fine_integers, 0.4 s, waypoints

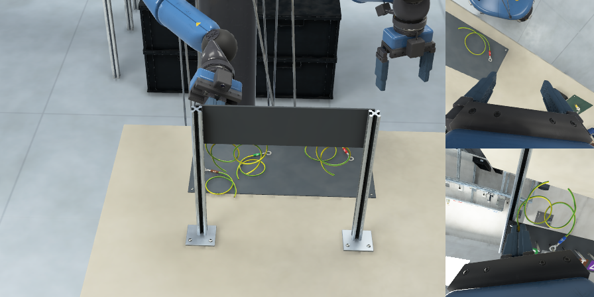R 538 -232 1050, 92 -35 -17, 25 87 -42, 5. L 424 237 982, 7 1 -100, 0 100 1, 94. Camera 1591 -523 1935, -73 21 -65, 30 96 -2
53839,-23241,104990,-735,17822,-5874,468,42408,23661,98170,27,30725,80,9400

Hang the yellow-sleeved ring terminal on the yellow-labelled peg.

51281,-21815,105623,-727,17821,-5873,0,42398,23647,98175,28,30724,79,9400
